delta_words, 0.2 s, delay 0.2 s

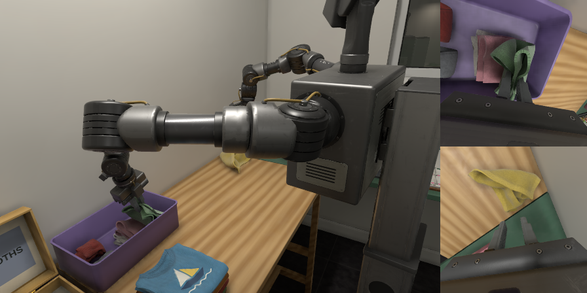R 111 476 1429, -8 99 11, -59 -14 79, 31. L -293 539 832, 13 95 28, 54 -31 78, 12. Base. Camera 662, -2 37 93, 100 4 0

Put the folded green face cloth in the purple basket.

R right 0 L left 13 down 23 near 20 tipaway 4 tipright 2 close 3
